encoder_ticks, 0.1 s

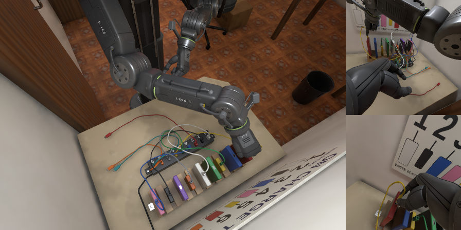R joints 48 9 -37 68 20 -65 46, 677 -57 202, 5 28 -96, 99 -14 1, 0, tips 12 31 104, 13 50 105, 6 38 53, -9 36 47, -18 35 43. L joints 1 13 -50 128 12 -64 65, 313 -116 204, -20 -73 -66, -98 17 10, 10, tips 12 -23 104, 13 -56 105, 5 -36 62, -8 -34 55, -18 -33 50. Torso joints 935. Base. Camera 671 -340 759, -35 25 -90, 57 82 1
2588,2145,1624,2817,2270,1309,2569,0,12,31,104,13,50,105,6,38,53,-9,36,47,-18,35,43,2057,2196,1476,3503,2180,1320,2791,10,12,-23,104,13,-56,105,5,-36,62,-8,-34,55,-18,-33,50,935,0,0,2048

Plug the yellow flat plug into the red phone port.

2578,2149,1623,2827,2260,1326,2575,0,14,48,97,16,33,98,6,38,53,-9,36,47,-18,34,43,2058,2194,1475,3501,2180,1321,2791,11,12,-23,104,13,-55,105,5,-37,62,-8,-34,55,-17,-33,50,935,0,0,2048
